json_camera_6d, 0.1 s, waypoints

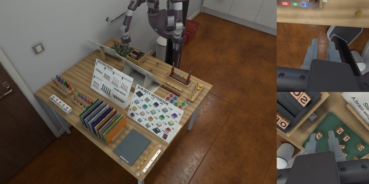R -124 -473 2098, 4 65 76, -94 27 -19, 25. L 341 -403 1813, 4 63 77, -70 -54 48, 23. Base. Camera 1420, -3 -64 -77
{"right": {"position": [-0.124, -0.473, 2.098], "rotation": [0.328, 0.712, -0.621, -0.944, 0.272, -0.187], "gripper": 0.025}, "left": {"position": [0.341, -0.403, 1.813], "rotation": [-0.717, 0.558, -0.418, -0.696, -0.536, 0.477], "gripper": 0.023}, "base": [0.000, 0.000, 0.000]}

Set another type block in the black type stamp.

{"right": {"position": [-0.199, -0.519, 2.170], "rotation": [-0.096, 0.764, -0.638, -0.995, -0.053, 0.086], "gripper": 0.025}, "left": {"position": [0.341, -0.404, 1.813], "rotation": [-0.717, 0.558, -0.418, -0.696, -0.536, 0.478], "gripper": 0.023}, "base": [0.000, 0.000, 0.000]}
